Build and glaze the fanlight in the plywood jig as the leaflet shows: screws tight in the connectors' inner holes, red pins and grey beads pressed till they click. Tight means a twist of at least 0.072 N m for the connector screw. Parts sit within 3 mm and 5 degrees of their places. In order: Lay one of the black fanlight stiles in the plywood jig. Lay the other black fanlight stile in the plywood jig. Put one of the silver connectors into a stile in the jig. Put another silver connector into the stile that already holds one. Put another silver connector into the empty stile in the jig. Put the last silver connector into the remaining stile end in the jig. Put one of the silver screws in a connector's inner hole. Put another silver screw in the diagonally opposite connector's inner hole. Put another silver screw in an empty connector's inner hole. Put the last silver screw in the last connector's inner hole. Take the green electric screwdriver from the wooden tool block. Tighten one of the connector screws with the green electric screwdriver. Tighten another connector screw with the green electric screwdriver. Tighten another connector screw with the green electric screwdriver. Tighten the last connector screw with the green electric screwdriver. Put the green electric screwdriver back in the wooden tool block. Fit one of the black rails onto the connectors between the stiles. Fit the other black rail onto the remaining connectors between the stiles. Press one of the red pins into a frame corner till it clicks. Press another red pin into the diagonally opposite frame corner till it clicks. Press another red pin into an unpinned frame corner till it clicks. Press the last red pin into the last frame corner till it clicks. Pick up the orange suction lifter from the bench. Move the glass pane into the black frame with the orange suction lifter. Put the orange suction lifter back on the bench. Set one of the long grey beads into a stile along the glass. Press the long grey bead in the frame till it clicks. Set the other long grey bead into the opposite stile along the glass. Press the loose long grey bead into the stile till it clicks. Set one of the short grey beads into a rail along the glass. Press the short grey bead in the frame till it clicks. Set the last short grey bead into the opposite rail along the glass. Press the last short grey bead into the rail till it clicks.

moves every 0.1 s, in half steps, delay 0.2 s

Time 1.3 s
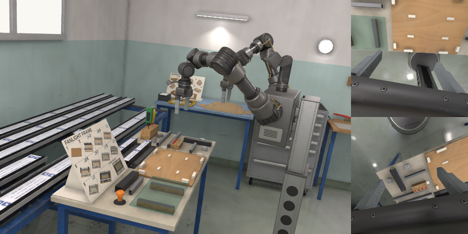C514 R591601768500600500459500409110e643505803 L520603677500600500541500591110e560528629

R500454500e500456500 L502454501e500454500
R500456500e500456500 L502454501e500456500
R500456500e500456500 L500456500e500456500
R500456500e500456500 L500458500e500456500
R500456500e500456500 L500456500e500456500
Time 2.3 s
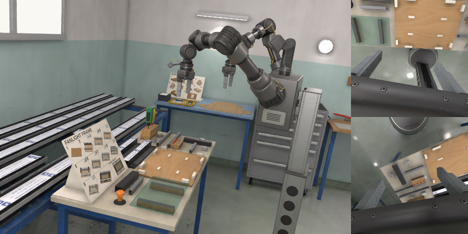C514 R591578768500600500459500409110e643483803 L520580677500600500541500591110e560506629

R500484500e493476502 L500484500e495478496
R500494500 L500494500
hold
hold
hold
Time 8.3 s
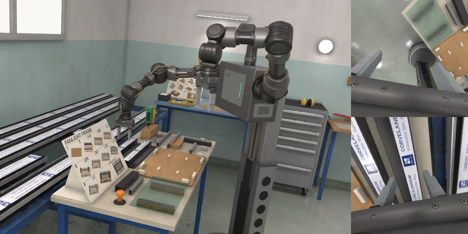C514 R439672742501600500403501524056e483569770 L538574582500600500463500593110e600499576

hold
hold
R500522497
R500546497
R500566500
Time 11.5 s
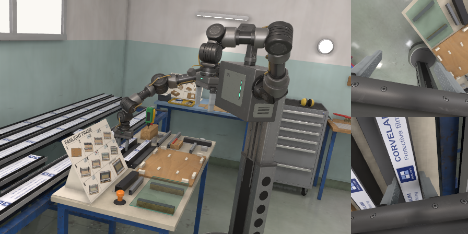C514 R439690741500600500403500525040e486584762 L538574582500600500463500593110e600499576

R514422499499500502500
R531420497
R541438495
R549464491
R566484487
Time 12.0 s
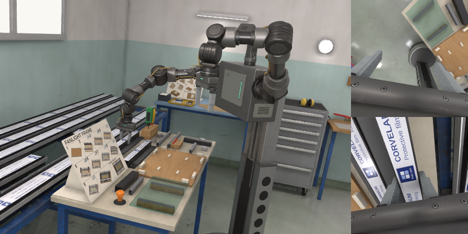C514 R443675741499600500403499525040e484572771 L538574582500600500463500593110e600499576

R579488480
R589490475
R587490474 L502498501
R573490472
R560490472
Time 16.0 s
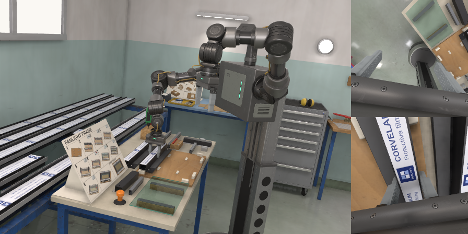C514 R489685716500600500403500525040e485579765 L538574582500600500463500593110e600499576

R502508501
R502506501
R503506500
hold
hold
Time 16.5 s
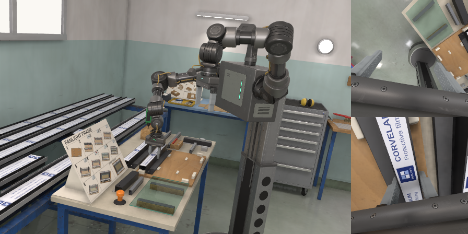C514 R489687716500600500403500525040e485581765 L539574582500600500463500593110e600499576

hold
R500502500
R500500500500500500510
R500500500500500500509
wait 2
R502494501
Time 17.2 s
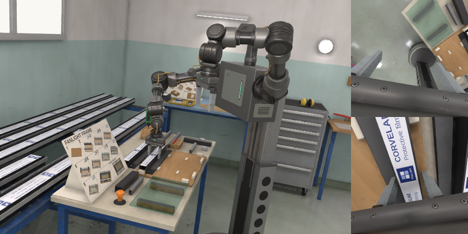C514 R489687716500600500403500525049e485581765 L538574582500600500463500593110e600499576

R502472501
R500448500500502500500
R495440503500516500500e491454511
R491448508500534500507
R482468516500562500500
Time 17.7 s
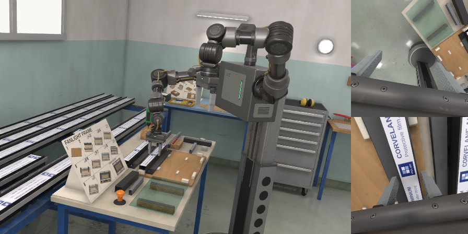C514 R489680716500600500404500527049e485577766 L538574582500600500463500593110e600499576

R478486520500584500500 L499500502
R472496524500598500500
R469498524500602500500
R469498524500604500500
R472498524500606500500
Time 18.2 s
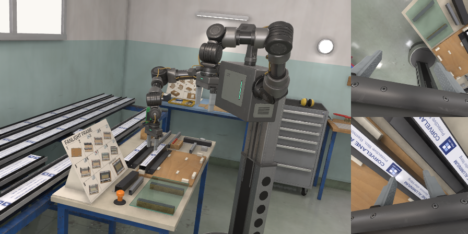C514 R484674720499600500439500579056e484574772 L538574582500600500463500593110e600499576

R471496522500604500500e503504521
R471496522500604500500 L503500500
R469496521500604500500
R469498524500606500500
R469498524500604500500
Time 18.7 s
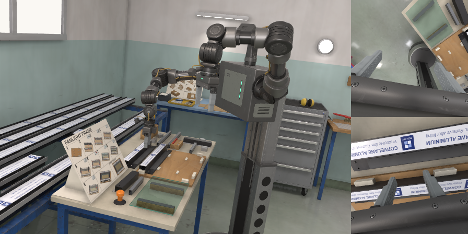C514 R476673726500600500526500596056e485576778 L539574582500600500463500593110e600499576

R471498525500604500500
R471496522500604500500
R471496522500604500500
R474498522500598500500e504504514
R475498521500586500500e499490507
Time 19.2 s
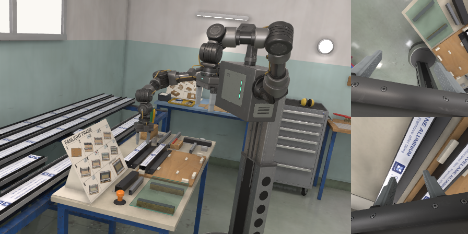C514 R468672732500600500593500537056e487580784 L539574582500600500463500593110e600499576

R480498515500568500500e497486503
R487496510500548500500
R495498506500526500500
hold
L500498500
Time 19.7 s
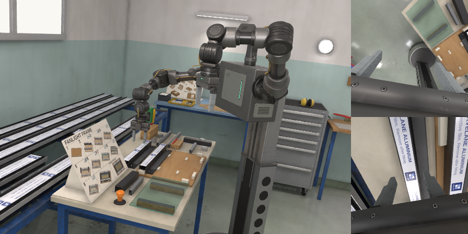C514 R463672736500600500597500477056e487579786 L539574582500600500463500593110e600499576

hold
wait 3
R500502500
hold
hold
hold
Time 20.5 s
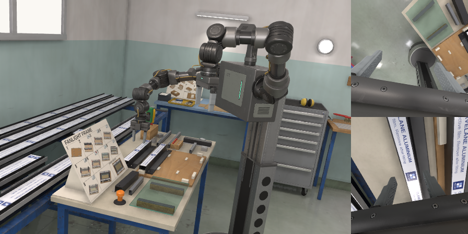C514 R463672736500600500597500475056e487579786 L538574582500600500463500593110e600499576

R500522500
R501546498
R503566500
R500570500
R499560502 L499500502
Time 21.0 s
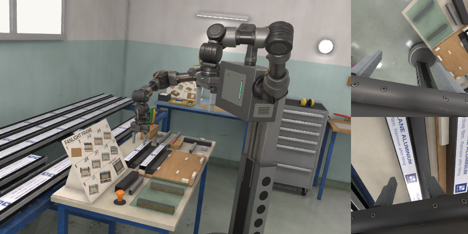C514 R463677736500600500597500475056e487582785 L539574582500600500463500593110e600499576

R499542502
R500522500 L500500500
hold
hold
R500498500500500500460
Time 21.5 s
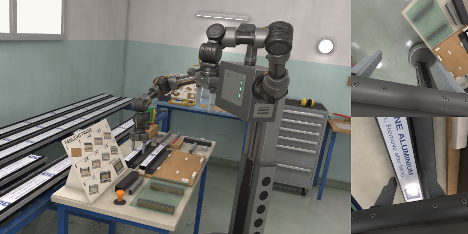C514 R463690736500600500597500475056e489590781 L538574582500600500463500593110e600499576

R500500500500500500460
R500500500500500500460
R500500500500500500460
R500500500500500500490
R500500500500500500490
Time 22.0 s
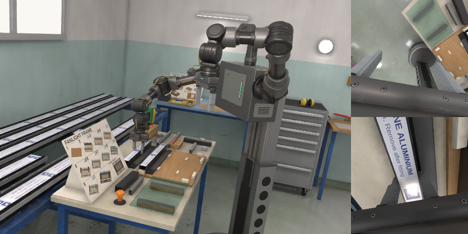C514 R463690736500600500597500475040e489590781 L538574582500600500463500593110e600499576

R500500500500500500490
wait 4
R500474500
R503446500
R504422498499494502500e489450522
R514416496498486499500
R523430491498476499500
R537452484500462500500
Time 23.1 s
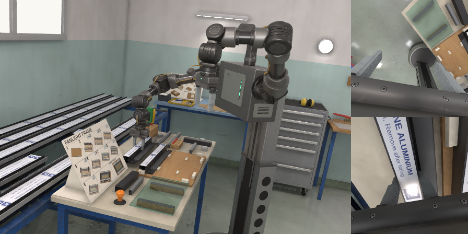C514 R464681736500600500597500476040e488585784 L538574582500600500463500593110e600499576

R556472474500440500500 L503500500
R576484465500418500500
R590492461500404500500e491480474
R596494460500400500500e488476461
R596494460500402500500e490486453
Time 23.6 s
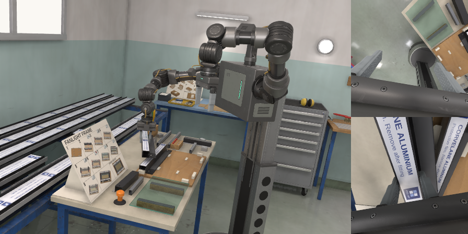C514 R475671731500600499598500520040e487578785 L538574582500600500463500593110e600499576

R597494462500400500500e493496450 L500500500
R597494462501400498500e493500442
R595494462501402498500e496502434
R596496460500402500500e498506428
R597494459498400499500e500488409
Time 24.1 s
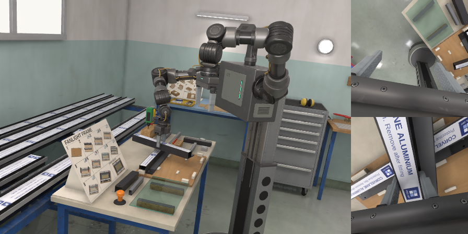C514 R499670721499600500545500589040e484575774 L538574582500600500463500593110e600499576

R597494459500402497500e505484397
R594494459501400498500e512492392
R596494460500400500500e523508391 L501500498
R595494462500402500500e529508391
R590494464500408500500e536500389
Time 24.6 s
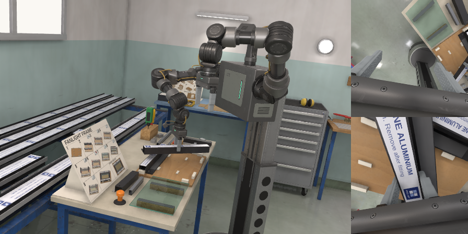C514 R524669711500600500458500591040e485575750 L538574582500600500463500593110e600499576

R579496467500418500500e539484392
R560496475500438500500e534484416
R543496483501456498500e525490445
R522496492501476498500
R507496498
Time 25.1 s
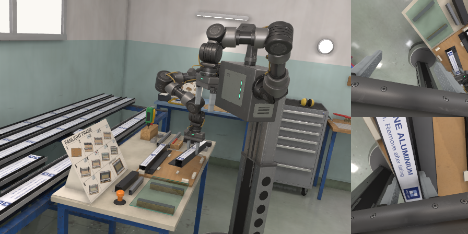C514 R544669702500600500407500536040e494574724 L538574582500600500463500593110e600499576

hold
hold
hold
R498530499496500502500 L503500500
R495558496
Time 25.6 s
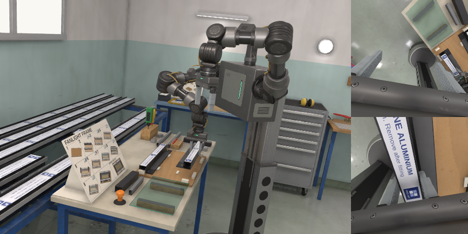C514 R547669701500600500403500526040e496574721 L538574582500600500463500593110e600499576

R496560499
R496540502499500502500
R499520502
L500500500
hold
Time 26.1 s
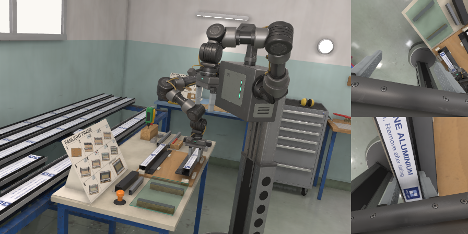C514 R546679701500600498403500525040e496584724 L538574582500600500463500593110e600499576

L503500500
hold
hold
R502498501
R502502501
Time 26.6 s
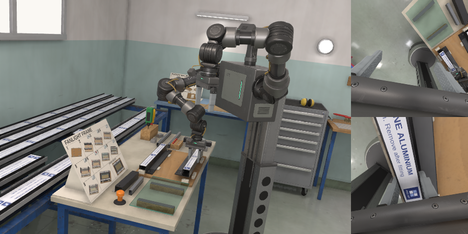C514 R546680701499600498403500525040e497584724 L538574582500600500463500593110e600499576

R502506501
R502506501
R502504504
R502504504
R503504503503498500500
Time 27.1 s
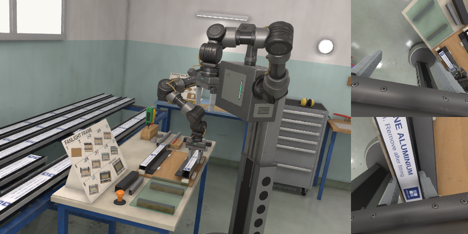C514 R547682701499600498403500525040e497586724 L539574582500600500463500593110e600499576

R503504500
R503506500503500500500
R503506500
R503506500
R500506500 L499498502
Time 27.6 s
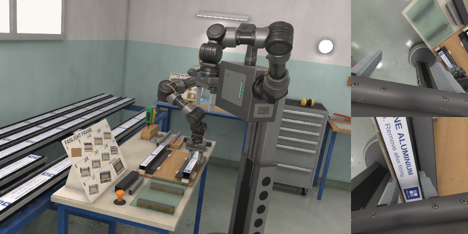C514 R547684701500600500403500525040e498587724 L539574582500600500463500593110e600499576

R500508500
R500508500
R500510500
R497506500 L503500500
R499504502
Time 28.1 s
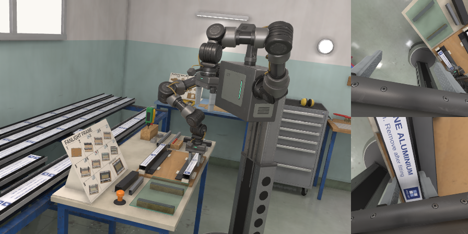C514 R547687701500600500403500525040e498589725 L538574582500600500463500593110e600499576

hold
hold
R500500500
R500500500500500500510 L497498503
R500500500500500500509
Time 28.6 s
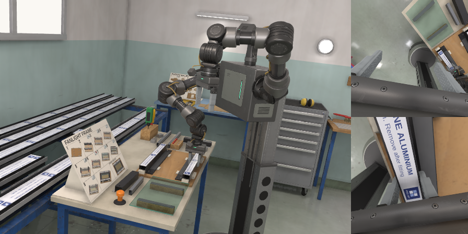C514 R547687701500600500403500525040e498590725 L539574582500600500463500593110e600499576

hold
hold
R500494500 L501500498
R500474500
R500450503
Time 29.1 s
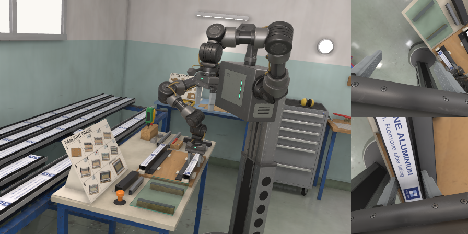C514 R547687701500600500403500525049e498590725 L538574582500600500463500593110e600499576

R494442513500510500500
R485448527500524500494
R465468554500548500500e465466554
R449486580500570500500
R438498599500586500500
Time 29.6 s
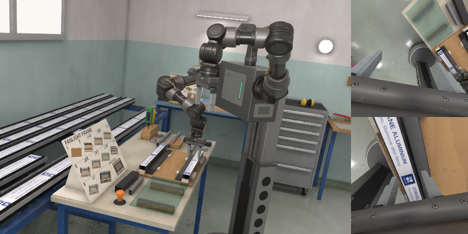C514 R545675704500600500407500536049e495582725 L539574582500600500463500593110e600499576

R435500605500592500500
R433500608500596500500
R434498607500596500500e481480672 L502500501
R437498604500594500500e502490682
R435498605501594498500e522492685
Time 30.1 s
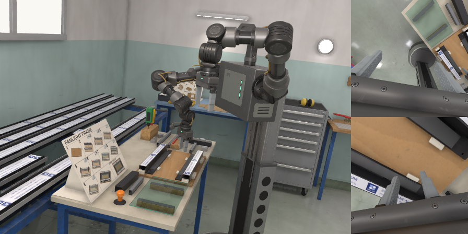C514 R529674730500600500459500591043e485578757 L538574582500600500463500593110e600499576

R434500607501596498500e535484676
R433500608500596500500e547472659
R434500607500594500500
R434498607500594500500
R435498605500594500500
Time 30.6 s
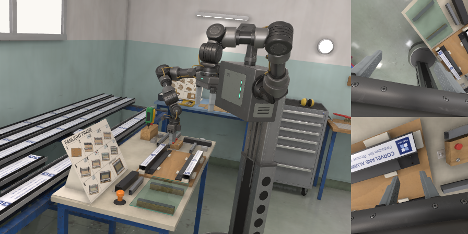C514 R512674756500600500541500591043e491574801 L538574582500600500463500593110e600499576

R434498607502594501500
R434498607500594500500
R434498604500594500500e552482559
R437498604500592500500e544484544
R440500596502586501500
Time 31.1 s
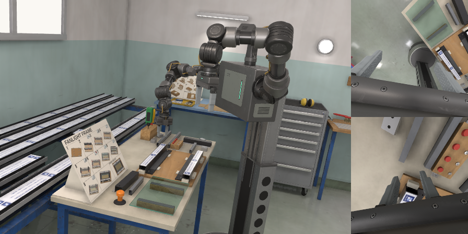C514 R495674783500600499595500531043e507568829 L538574582500600500463500593110e600499576

R451504577502570501500
R466512553500548500500
R483524527500526500500
R492534509
R497526500
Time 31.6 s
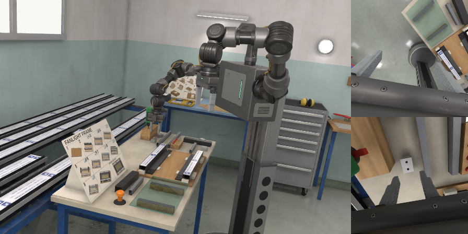C514 R483675803500600499596499470043e515566837 L538574582500600500463500593110e600499576

hold
L501500498
hold
hold
R503514500
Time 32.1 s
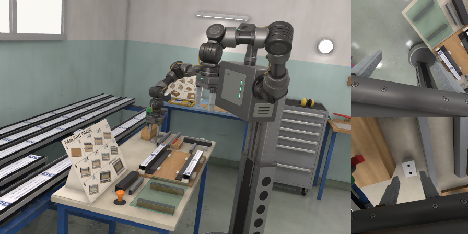C514 R483679803500600499595500469043e514568836 L538574582500600500463500593110e600499576

R503530500
R501544498
R500550500
R500544500
R502532501 L499500502
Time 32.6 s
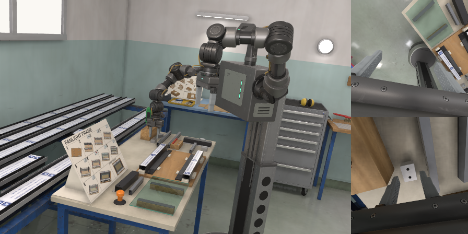C514 R483686803500600500595500469043e513571834 L538574582500600500463500593110e600499576

R500516500
hold
hold
R500500500500500500460
R501500498500500500460 L503500500
R501500498500500500460
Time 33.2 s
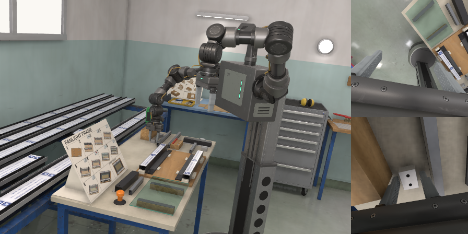C514 R483692803500600500595500469043e511575832 L538574582500600500463500593110e600499576

R501500498500500500467
hold
hold
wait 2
R500472500
R500442500e513464522
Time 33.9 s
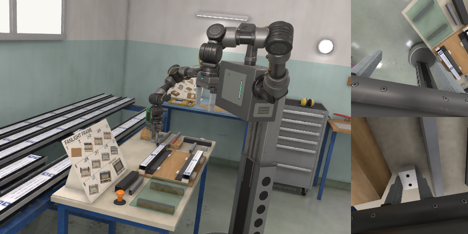C514 R483692803500600500595500469029e511575832 L539574582500600500463500593110e600499576

R500414500e521454528
R502404494500498500500e522458526 L501498498
R508420475500492500500e514466517
R516450453500484500500
R524478421501474498500
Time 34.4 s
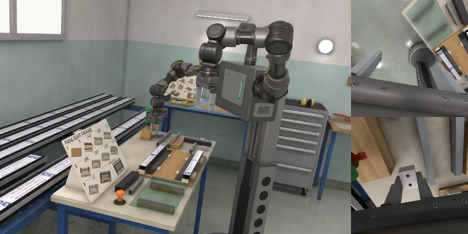C514 R483674802499600499595501470029e515567837 L538574582500600500463500593110e600499576

R529494397501466498500
R533502379501462498500
R536502376500460500500e432512419
R537500375500460500500e429510407 L500500500
R537500377500460500500e431510395
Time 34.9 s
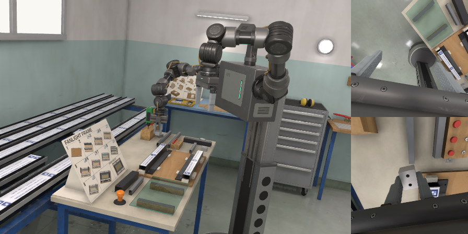C514 R490670779500600500600500495029e507566829 L538574582500600500463500593110e600499576

R537500377498460499500
R536502376498458499500 L503500500
R536500376500460500500
R536500376500460500500e459514362
R537500377500460500500e469510359
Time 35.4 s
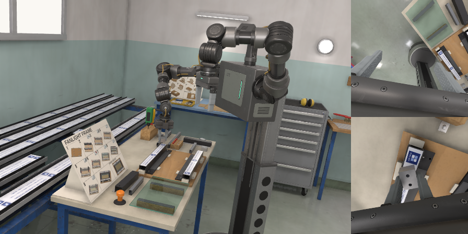C514 R499671748500600500595500531029e491570803 L538574582500600500463500593110e600499576

R536500376500460500500e479508360
R537502377500460500500e491510362 L500500500
R536500379500460500500e501506365
R536500379498460499500e512506367
R536500376497460500500
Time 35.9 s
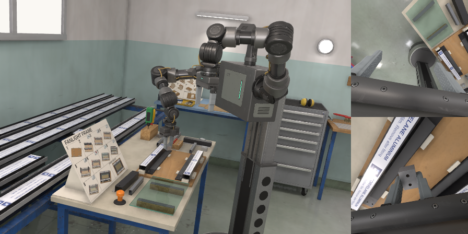C514 R509671717500600500578500562029e484573767 L538574582500600500463500593110e600499576

R536500376499460502500
R536500376499460502500
R537500377500460500500
R536500379500460500500
R534502388499464502500e555492394
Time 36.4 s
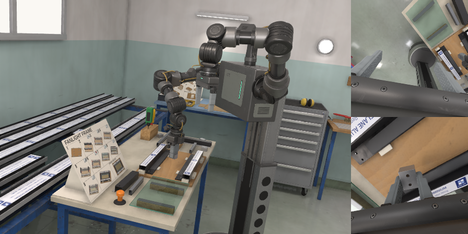C514 R518672685500600500552500586029e490574734 L538574582500600500463500593110e600499576

R529506399499468502500
R521526429499476502500
R513546459498486499500
R506556484
R500550497
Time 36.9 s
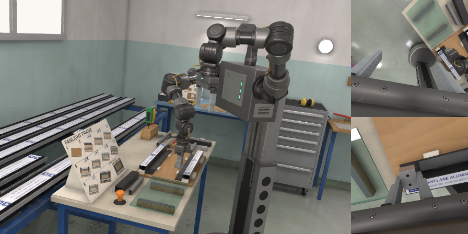C514 R526675661500600500526500596029e503575710 L539574581500600500463500593110e600499576

R499530502499500502500
hold
hold
hold
hold
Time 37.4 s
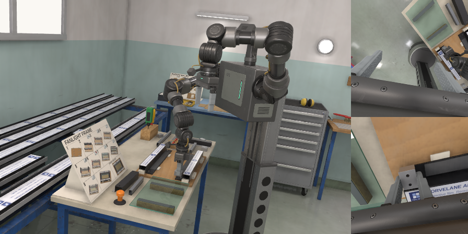C514 R526683660500600500525501597029e507582708 L538574582500600500463500593110e600499576

hold
hold
R499500502
R499500502
hold
hold
